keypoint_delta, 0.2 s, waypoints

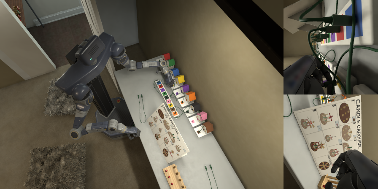R -91 1415 324, 30 77 -57, 88 1 48, 12, tips 18 28 106, 17 66 108, 6 44 74, -10 40 66, -21 39 59. L 269 1570 887, 72 66 -21, 22 7 97, 1, tips 16 -35 106, 18 -57 108, 6 -45 63, -10 -43 56, -22 -41 51. Base. Camera 1607, -3 89 45, 100 3 0

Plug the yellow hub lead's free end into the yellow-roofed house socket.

R500500500496500498504500503t500499500i500500500r500500500l499500499 L505495503482515493485515502t502493497i501507496m500500500r500500500l501500501 B500500500
